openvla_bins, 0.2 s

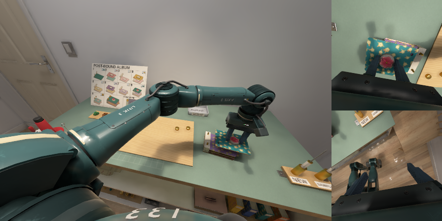R 459 182 97, 0 81 59, 87 29 -39, 110. L 294 124 474, 0 81 58, -94 -20 28, 40. Base. Head 29 36. Camera 455, 0 -81 -59

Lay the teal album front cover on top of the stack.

128 128 128 128 128 128 255 119 126 131 128 128 128 71 128 128 128 128 128
